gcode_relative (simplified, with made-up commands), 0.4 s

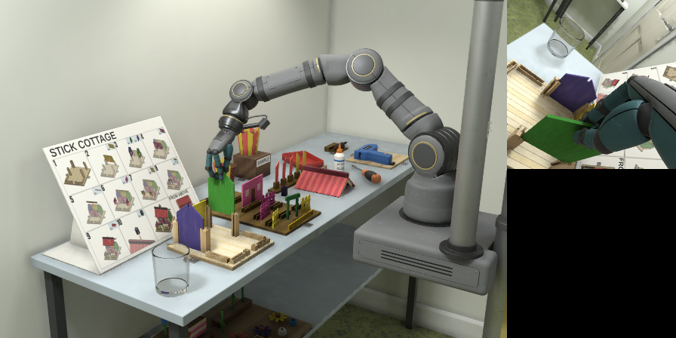R 537 201 156, -5 2 -100, 16 99 1, 1, tips 13 32 105, 18 43 106, 3 47 105. Base. Camera -380 1413 653, 53 -79 -30, -83 -56 0

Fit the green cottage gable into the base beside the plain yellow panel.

G91 G1 X-0.2 Y-0.8 Z-21.8 A0.0 B0.0 C0.0 S0.0
